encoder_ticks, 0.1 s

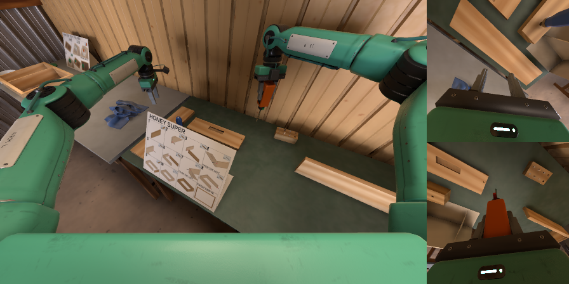R joints 106 29 -108 68 -67 98 28, 686 -227 1105, -23 -3 -97, 15 -99 0, 42. L joints 88 26 -86 45 86 -92 -72, 800 307 1018, -1 1 -100, -100 2 1, 48. Torso joints 673. Base. Head 0 50. Camera 135 0 1459, 64 0 -77, 0 -100 0
3257,2373,822,2822,1285,3163,2367,42,3051,2342,1074,2558,3027,1006,1229,48,673,0,0,2048,2047,2617

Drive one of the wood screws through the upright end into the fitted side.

3265,2405,796,2792,1263,3176,2221,32,3052,2342,1074,2559,3027,1005,1229,48,673,0,0,2048,2047,2617
